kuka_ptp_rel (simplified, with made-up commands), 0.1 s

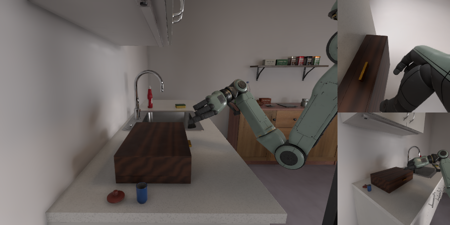R joints 42 9 132 67 -96 -98, 544 -130 153, 84 -9 -54, 21 96 17, 48, tips 20 10 149, 20 102 150, 8 52 89, -13 49 80. Torso joints 620. Base. Camera 628 582 354, 3 -97 -23, -100 -3 0

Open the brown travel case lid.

PTP_REL {A1 -0.09, A2 -1.17, A3 -0.16, A4 1.16, A5 -0.59, A6 -4.76}
GRIP(48.3)
